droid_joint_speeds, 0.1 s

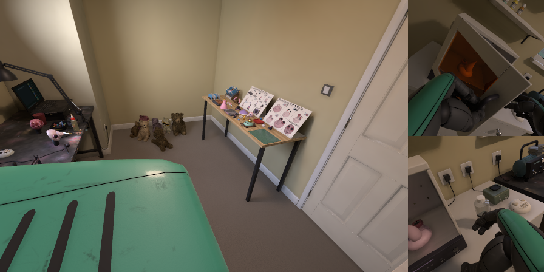R joints 10 37 -27 122 -14 -77 123, 523 -229 131, 68 28 -68, 39 -92 1, 60, tips 15 9 124, 23 84 125, 6 84 126, -10 40 66, -21 39 60. L joints 55 51 -81 116 -5 -15 144, 458 -39 175, 0 -94 -34, -100 0 1, 0, tips 16 -38 124, 22 -50 126, 4 -53 124, -13 -55 121, -28 -50 109. Torso joints 283. Base. Camera -72 113 782, -59 -64 -50, -76 65 6

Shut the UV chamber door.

[-0.52, 0.68, 0.67, 0.25, 0.79, 0.13, -0.20, 0.37, 0.000, 0.000, 0.000, 0.000, 0.000, 0.000, 0.000, 0.000, 0.000, 0.000, 0.000, 0.000, 0.000, 0.000, 0.000, -0.15, -0.90, 0.02, -0.23, -0.47, -1.22, 0.21, 1.00, 0.000, 0.000, 0.000, 0.000, 0.000, 0.000, 0.000, 0.000, 0.000, 0.000, 0.000, 0.000, 0.000, 0.000, 0.000, 0.003, 0.000, 0.000, 0.00]
